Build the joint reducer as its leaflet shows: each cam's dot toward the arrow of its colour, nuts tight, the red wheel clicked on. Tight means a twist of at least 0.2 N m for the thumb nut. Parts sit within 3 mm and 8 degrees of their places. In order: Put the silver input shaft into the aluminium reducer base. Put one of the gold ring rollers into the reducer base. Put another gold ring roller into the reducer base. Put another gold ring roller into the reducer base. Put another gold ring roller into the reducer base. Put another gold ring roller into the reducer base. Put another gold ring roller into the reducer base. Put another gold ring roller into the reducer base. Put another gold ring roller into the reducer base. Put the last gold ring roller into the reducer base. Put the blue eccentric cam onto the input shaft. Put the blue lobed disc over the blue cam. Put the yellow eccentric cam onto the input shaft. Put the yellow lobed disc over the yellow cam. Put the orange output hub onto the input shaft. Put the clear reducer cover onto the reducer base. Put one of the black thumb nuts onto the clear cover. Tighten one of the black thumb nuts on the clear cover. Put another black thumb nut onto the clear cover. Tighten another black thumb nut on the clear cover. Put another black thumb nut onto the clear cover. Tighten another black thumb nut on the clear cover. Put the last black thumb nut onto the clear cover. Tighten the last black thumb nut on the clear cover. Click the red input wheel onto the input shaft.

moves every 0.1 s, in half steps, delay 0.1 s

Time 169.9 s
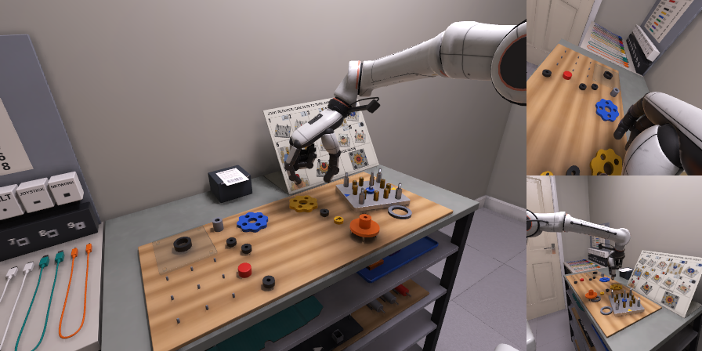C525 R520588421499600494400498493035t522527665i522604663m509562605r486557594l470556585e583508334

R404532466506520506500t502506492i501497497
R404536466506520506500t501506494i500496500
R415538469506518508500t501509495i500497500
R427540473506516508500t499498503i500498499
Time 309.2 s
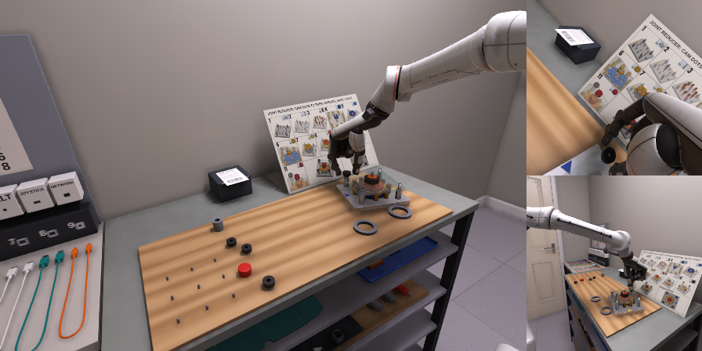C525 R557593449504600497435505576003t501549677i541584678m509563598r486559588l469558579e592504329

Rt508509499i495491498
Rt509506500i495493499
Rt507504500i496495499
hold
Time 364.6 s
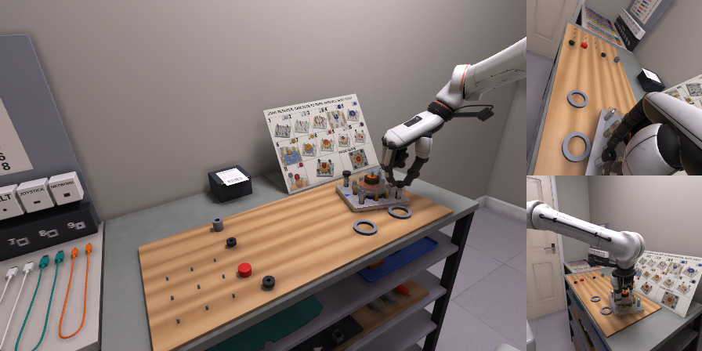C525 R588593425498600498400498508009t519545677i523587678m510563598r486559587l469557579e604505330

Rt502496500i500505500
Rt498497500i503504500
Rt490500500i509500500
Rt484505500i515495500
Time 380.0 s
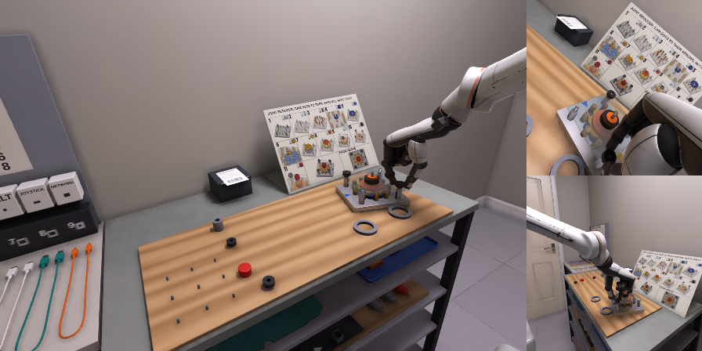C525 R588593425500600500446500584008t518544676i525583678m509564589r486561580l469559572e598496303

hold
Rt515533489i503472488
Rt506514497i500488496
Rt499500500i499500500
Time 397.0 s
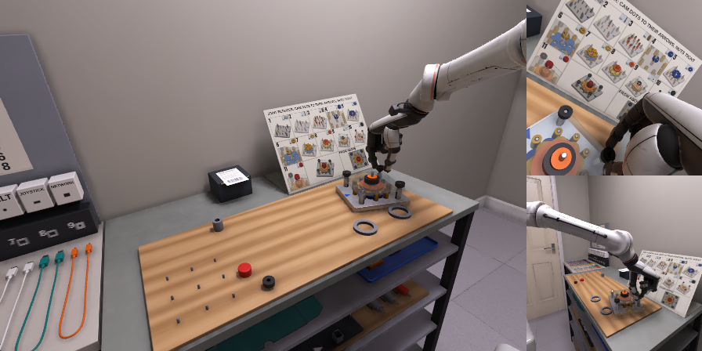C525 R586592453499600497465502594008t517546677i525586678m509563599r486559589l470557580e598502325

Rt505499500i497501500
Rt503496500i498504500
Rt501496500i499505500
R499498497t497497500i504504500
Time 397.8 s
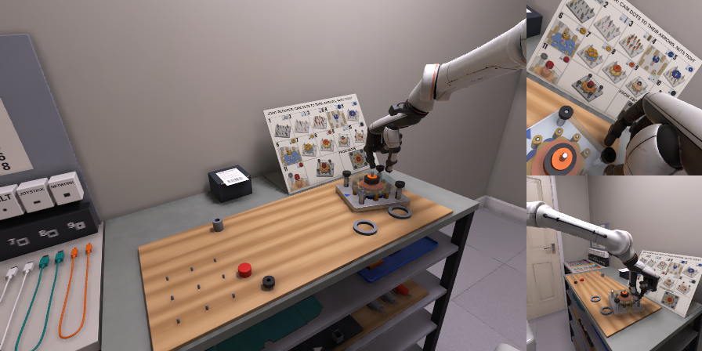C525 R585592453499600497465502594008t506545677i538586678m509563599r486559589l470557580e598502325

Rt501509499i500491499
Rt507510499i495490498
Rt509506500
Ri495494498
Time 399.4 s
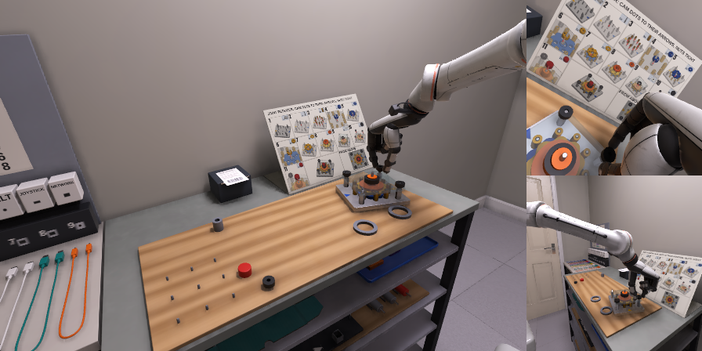C525 R585592453499600497465502594015t522541677i523590678m509563599r486559589l470557580e598502325

Rt485504500i514497500
Rt483508500i515493500
Rt489509500i511492500
Rt498509499i503491499
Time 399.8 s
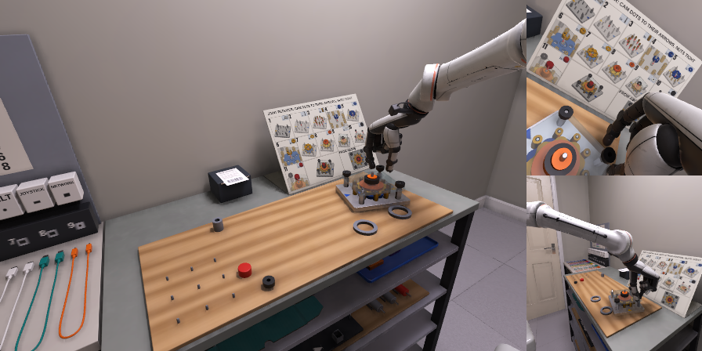C525 R585592453499600497465502594006t504547677i540585678m509563599r486559589l470557580e598502325

Rt505510499i497490498
Rt507509499i494490498
Rt507505500i495494499
Rt508504499
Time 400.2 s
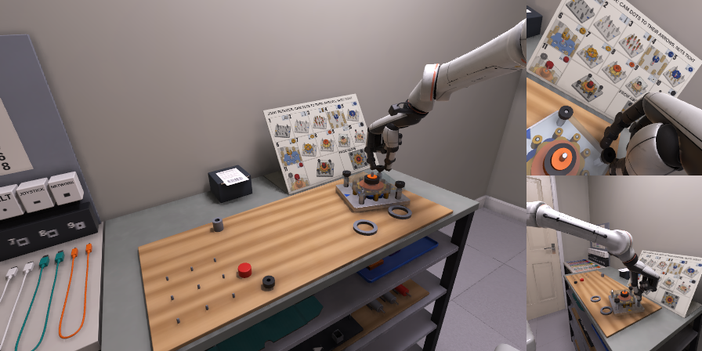C525 R585592453499600497465502594000t506552677i538580679m509563599r486559589l470557580e598502325

Rt509503499i495495497
Rt510503499i494496497
Rt511504499i492496497
Rt512505498i493495497
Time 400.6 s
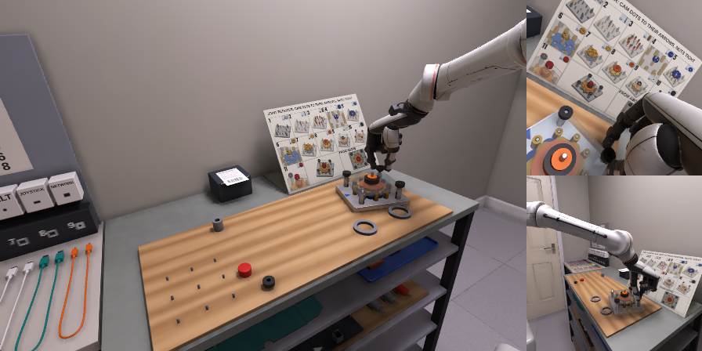C525 R585592453499600497465502594004t511549677i532584678m509563599r486559589l470557580e598502325

Rt512506498i493494498
Rt511507498i494493498
Rt509508498
Rt504499499i497501499
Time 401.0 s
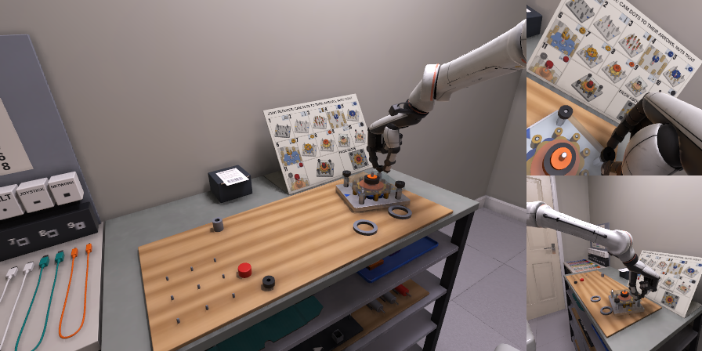C525 R586592453499600497465502594009t520545677i523587678m509563599r486559589l470557580e598502325

Rt502496499i499504499
Ri500505500
Rt495498500i506503500
R501498498t487502500i512499500
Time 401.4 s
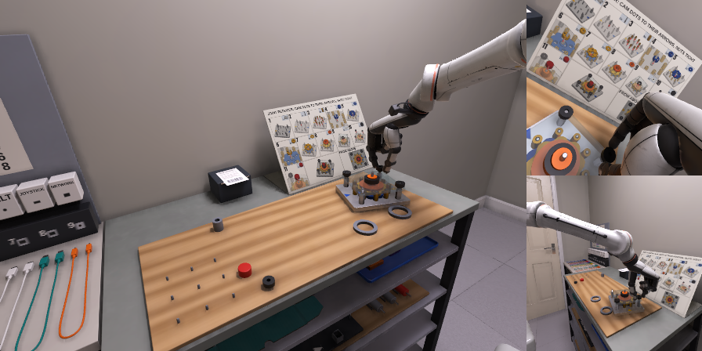C525 R585592453499600497465502594014t521541676i524591678m509563599r486559589l470557580e598502325

Rt483506500i516494500
Rt485508500i513492500
Rt494509500i505492500
Rt502510500i498491499
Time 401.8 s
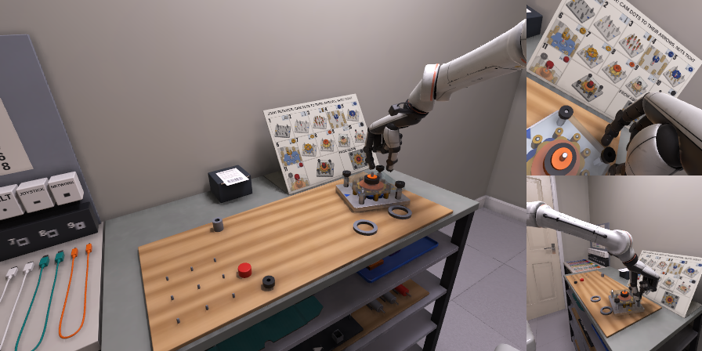C525 R585592453499600497465502594003t503548677i540583678m509563599r486559589l470557580e598502325

Rt508510499i495490498
Rt508506500i495493498
Rt508504500
Rt508503500i495495498
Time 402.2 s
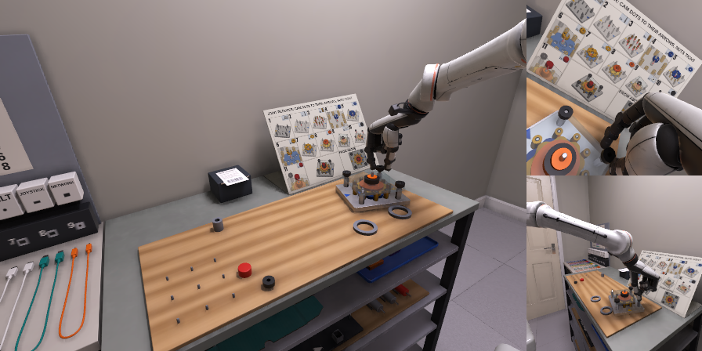C525 R585592453499600497465502594000t506553677i537581678m509563599r486559589l470557580e598502325

Rt509503499i494495498
Rt511503498i493495497
Rt512503498i493495497
Rt512505498i493494497
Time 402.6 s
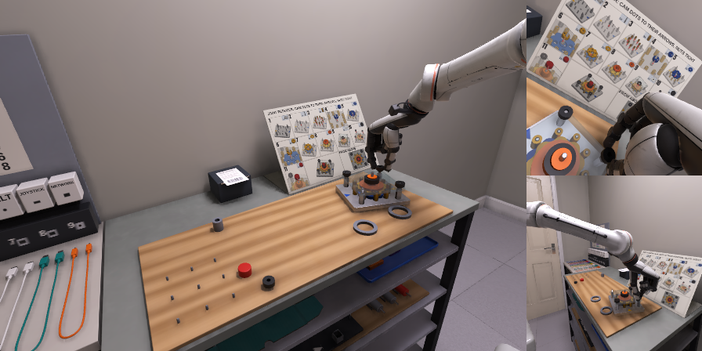C525 R585592453499600497465502594005t512548677i530585678m509563599r486559589l470557580e598502325

Rt512506498i494493497
Rt510508498i495492498
Rt505499500i496501500
Rt503497500i499504500
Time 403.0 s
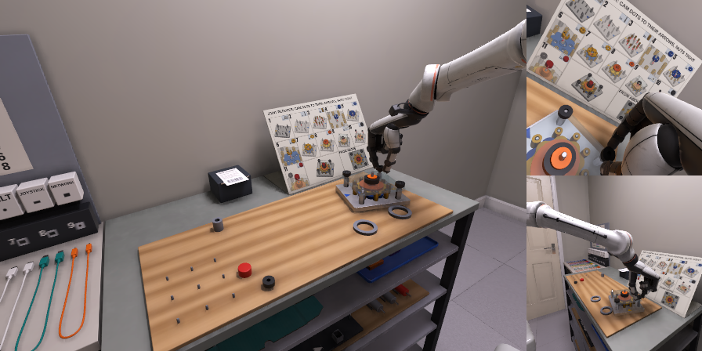C525 R586592453499600497465502594009t521545677i522587678m509563599r486559589l470557580e598502325

Rt502496500i500505500
Rt497497500i503504500
Rt490500499i509500500
Rt484505500i515495500
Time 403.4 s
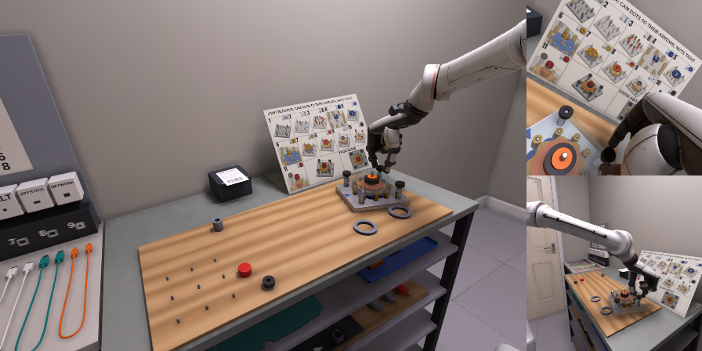C525 R585592453499600497465502594015t518541677i526591678m509563599r486559589l470557580e598502325

Rt484508500i515492500
Rt491509500i509492500
Rt499509499i501492499
Rt506510499i496491498
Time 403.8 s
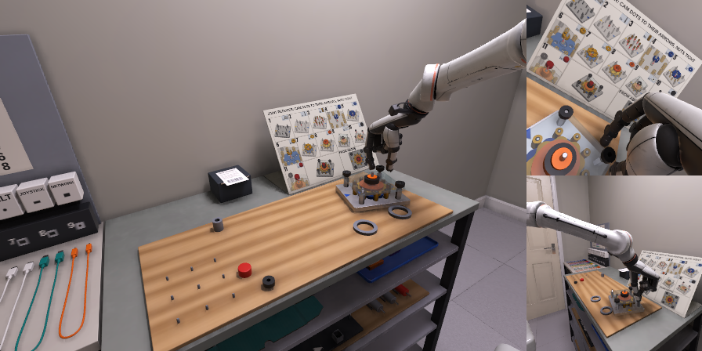C525 R585592453499600497465502594001t504550677i540582678m509563599r486559589l470557580e598502325

Rt507509499i494491498
Rt507504500i495494498
Rt507503500
Rt509503499i495495497
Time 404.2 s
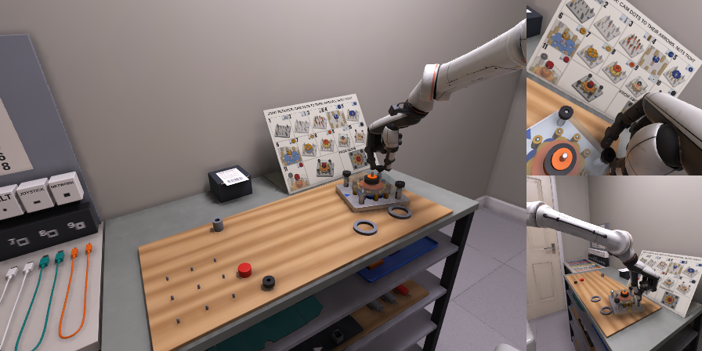C525 R585592453499600497465502594000t507552677i537581678m509563599r486559589l470557580e598502325

Rt510503498i494495497
Rt511503498i492495497
Rt511504498i492495497
Rt511506498i493494498
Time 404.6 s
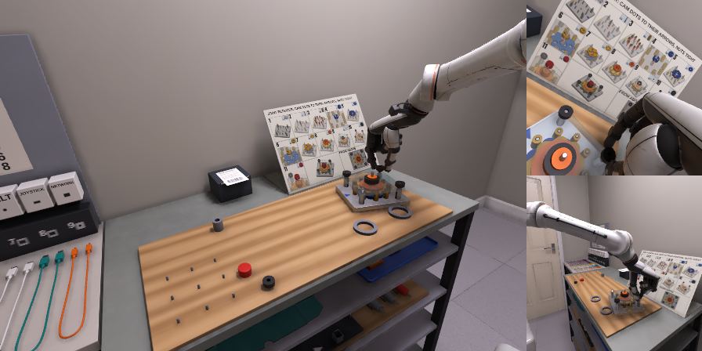C525 R585592453499600497465502594006t514547677i529585678m509563599r486559589l470557580e598502325

Rt510508498i494493498
Rt509509498
Rt504498500i498502500
Rt502495500i500505500
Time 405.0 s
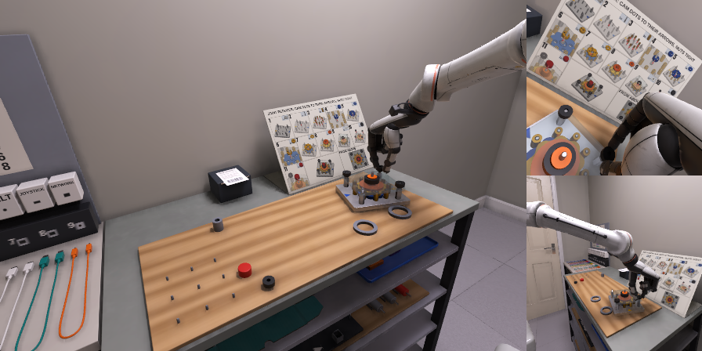C525 R586592453499600497465502594009t521545677i522587678m509563599r486559589l470557580e598502325

Rt499496500i501505500
R499498497t493498500i507503500
Rt486503500i513498500
Rt483507500i516493500
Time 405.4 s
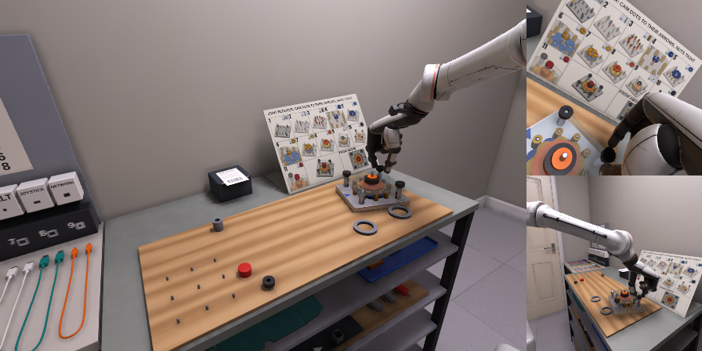C525 R585592453499600497465502594014t515541677i529591678m509563599r486559589l470557580e598502325

Rt488509500i512491500
Rt496509499i504491499
Rt504510499i497491498
Rt507510499i494491498
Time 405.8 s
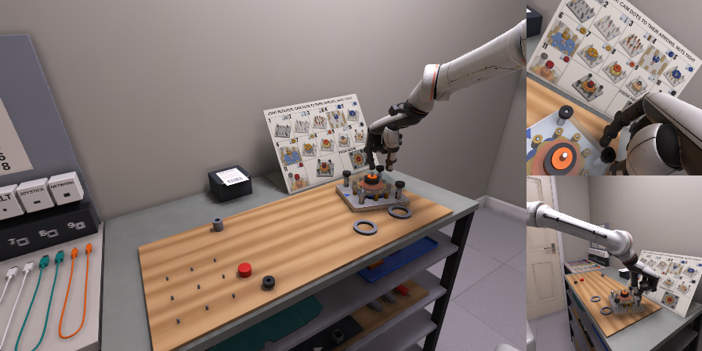C525 R585592453499600497465502594000t505552676i540580678m509563599r486559589l470557580e598502325

Rt508505500i495494499
hold
Rt508503499i495495498
Rt509503498i494495497
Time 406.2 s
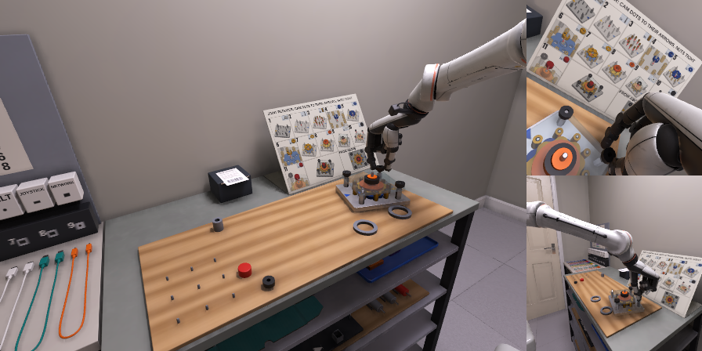C525 R585592453499600497465502594000t508552677i536581679m509563599r486559589l470557580e598502325

R501500498t511503498i493496497
Rt512504498i493495497
Rt512506498i493494497
Rt511507498i494493498
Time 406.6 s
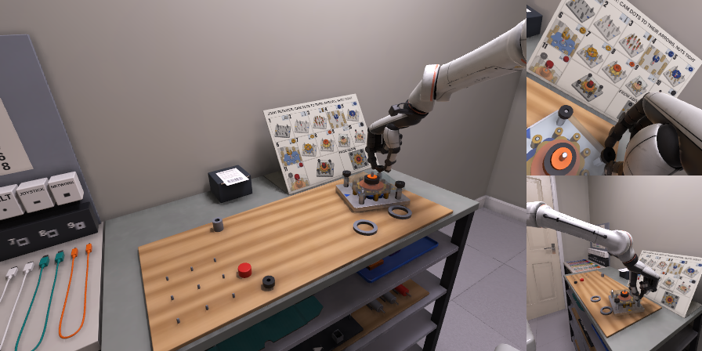C525 R586592453499600497465502594007t516546677i528586678m509563599r486559589l470557580e598502325

Rt509508498i495492498
Rt505499500i497501500
Rt503496500i499504500
Rt501496500i500505500
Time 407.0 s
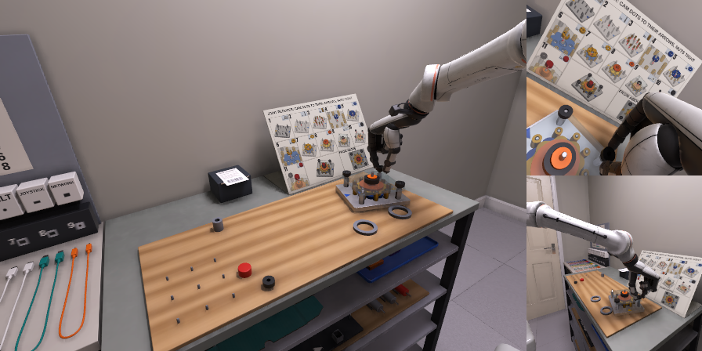C525 R586592453499600497465502594011t521543677i522588678m509563599r486559589l470557580e598502325

Rt496497500i504503500
Rt489501500i511500500
Rt483506500i515495500
Rt484509500i514492500
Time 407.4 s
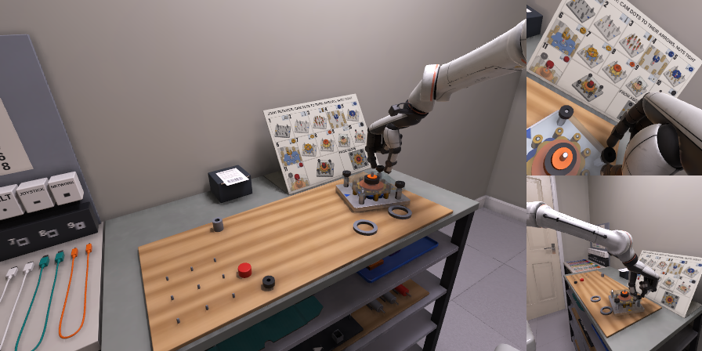C525 R585592453499600497465502594012t511543677i533589678m509563599r486559589l470557580e598502325

Rt492509499i507492499
Rt502509499i500491498
Rt507510499i495490498
Rt509506500
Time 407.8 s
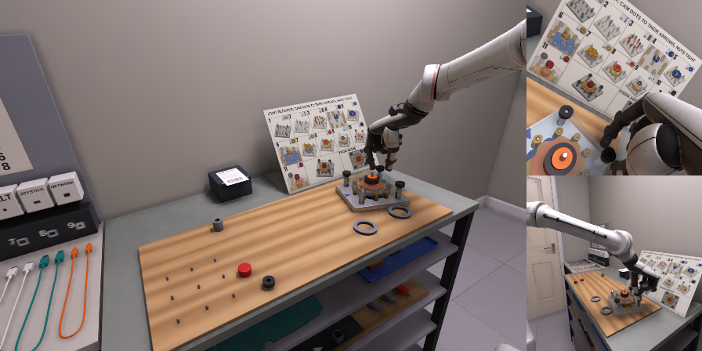C525 R585592453499600497465502594000t506553676i539580678m509563599r486559589l470557580e598502325

Ri495494499
Rt508504500i495495498
Rt509503499i495495497
Rt511503498i494495497
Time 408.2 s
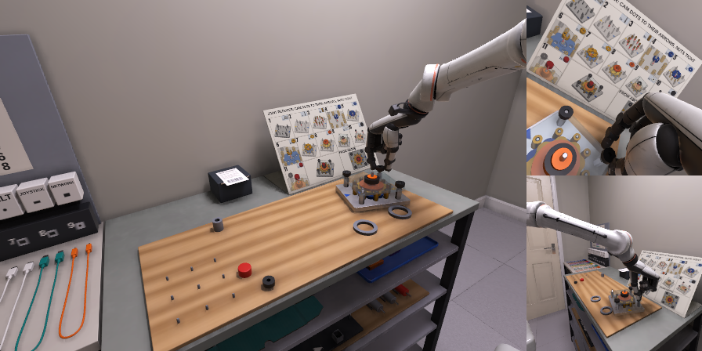C525 R585592453499600497465502594001t508551677i535582679m509563599r486559589l470557580e598502325

Rt512504498i493495497
Rt512505498i492495497
Rt511506498i493493497
Rt510507498i495492498
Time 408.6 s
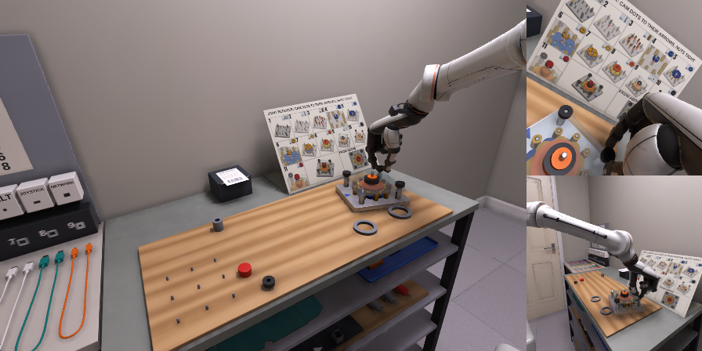C525 R586592453499600497465502594007t517546677i526586678m509563599r486559589l470557580e598502325

Rt505499500i496500500
Rt503498500i498503500
Rt502496500i499505500
Rt499497500i502504500
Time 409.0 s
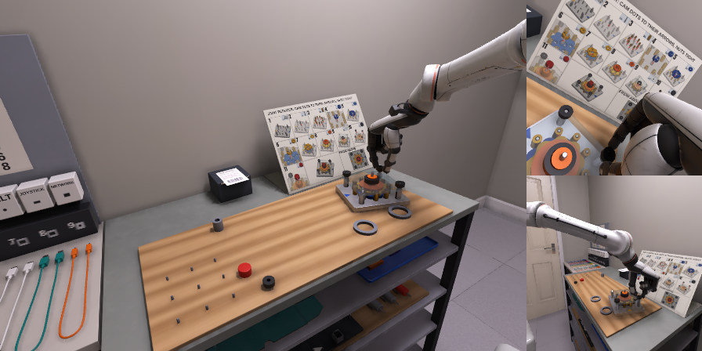C525 R585592453499600497465502594012t521543677i522589678m509563599r486559589l470557580e598502325

Rt492499500i508501500
Rt485504500i514496500
Rt483508500i515492500
Rt489509499i510492499
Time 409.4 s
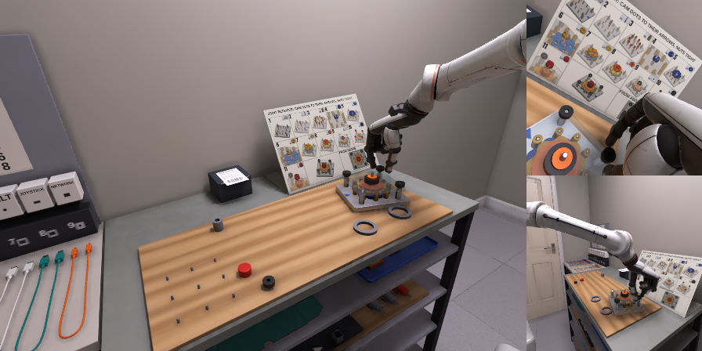C525 R585592453499600497465502594010t508544677i536587678m509563599r486559589l470557580e598502325

Rt498509499i503492499
Rt505509499i497491498
Rt508509499i495491498
Rt507505500i495493499
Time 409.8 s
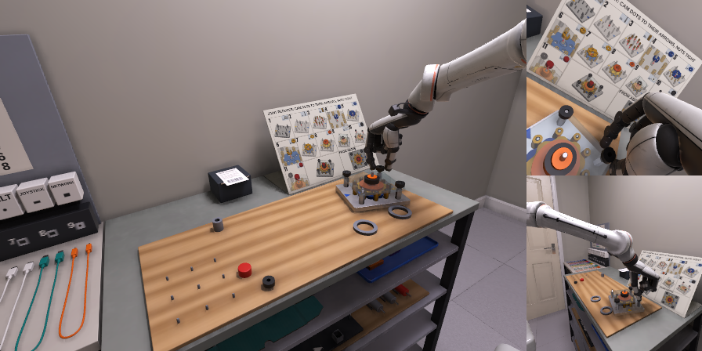C525 R585592453499600497465502594000t506553676i538580678m509563599r486559589l470557580e598502325

Rt508504500i496494499
Rt509503500i495495498
Rt510503499i494495497
Rt511503498i492496497
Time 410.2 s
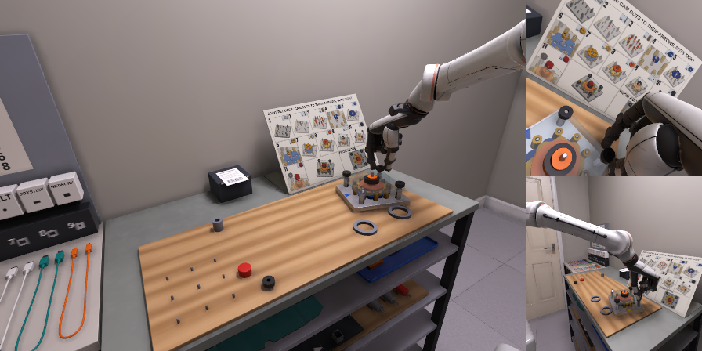C525 R585592453499600497465502594001t509550677i535583679m509563599r486559589l470557580e598502325

Rt512504498i492495497
Rt512505498i493494497
Rt511507498i494493498
Rt509508498i496492498
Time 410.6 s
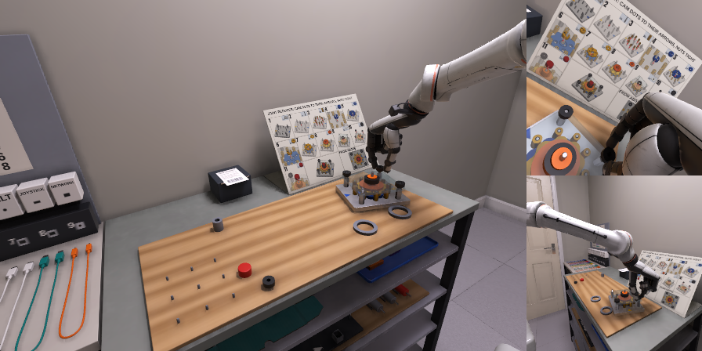C525 R586592453499600497465502594008t518545677i525586678m509563599r486559589l470557580e598502325

Rt504499500i497502500
Rt502496500i499505500
Rt500496500i501505500
Rt495498500i506503500
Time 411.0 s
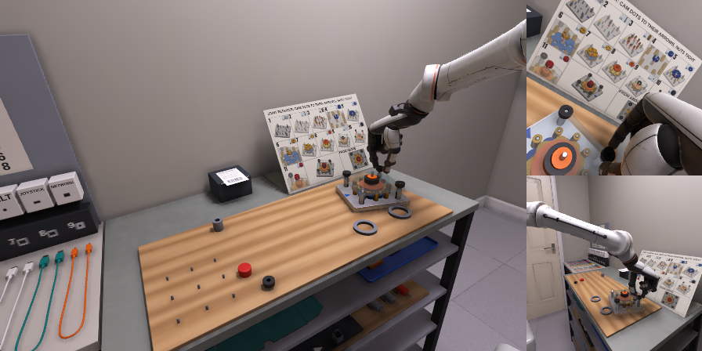C525 R585592453499600497465502594014t522542677i522590678m509563599r486559589l470557580e598502325

Rt487502500i512498500
Rt483507500i515494500
Rt486508500i513492500
Rt495509499i506492499
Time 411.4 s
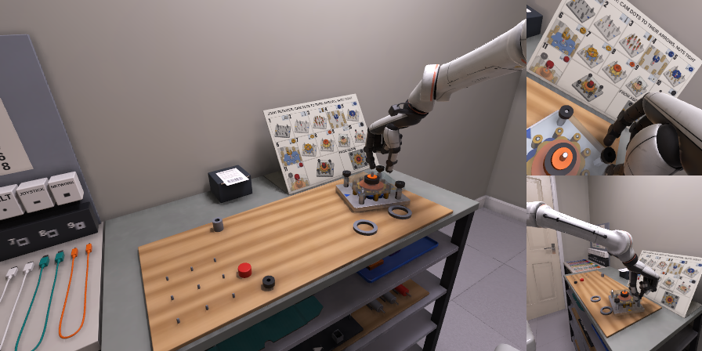C525 R585592453499600497465502594007t505546677i539586678m509563599r486559589l470557580e598502325

Rt503509499i499491498
Rt507510499i494490498
Rt508506500i495493499
Rt507504500i495494499
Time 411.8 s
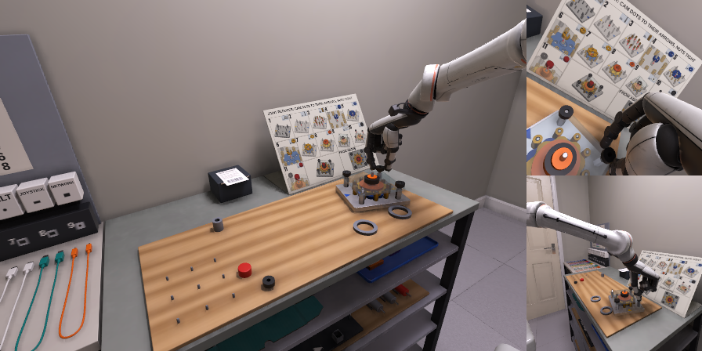C525 R585592453499600497465502594000t506553677i538581678m509563599r486559589l470557580e598502325

Rt508503499i495495497
R501500498t509503498i494495497
Rt510504498i494495497
Rt511505498i493495497
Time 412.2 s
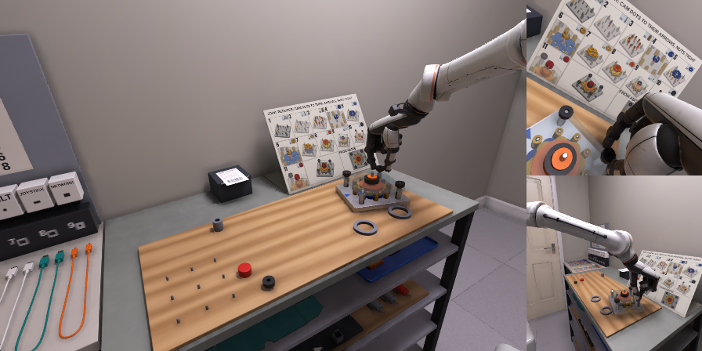C525 R585592453499600497465502594004t511549677i533584678m509563599r486559589l470557580e598502325

Rt511506498i493494497
Rt511507498i493493498
Rt509508498i495493498
Rt505500500i497501500
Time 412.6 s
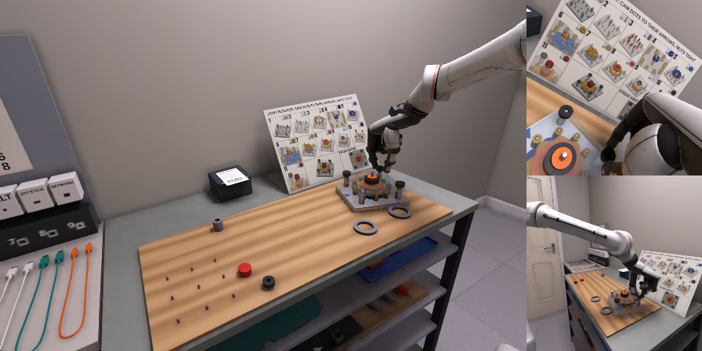C525 R586592453499600497465502594009t520545677i523586678m509563599r486559589l470557580e598502325

Rt503497500i499504500
Rt502496499i500505500
Rt498497499i503504500
Rt490500500i509501500
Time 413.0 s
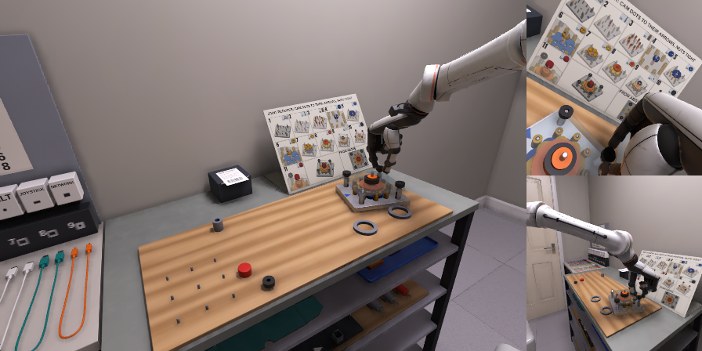C525 R585592453499600497465502594014t522541676i523591678m509563599r486559589l470557580e598502325

Rt484505500i515496500
Rt484509500i515492500
Rt491509500i509491500
Rt499509500i501491499
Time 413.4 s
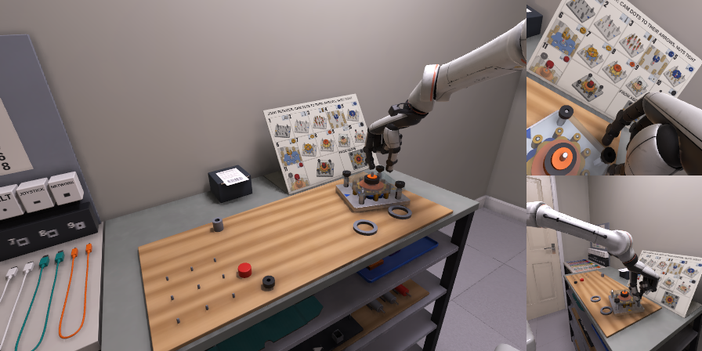C525 R585592453499600497465502594004t504548677i541584678m509563599r486559589l470557580e598502325

Rt505509499i495490498
Rt507509499i494491498
Rt507504499i495494498
Rt508503500i496495498
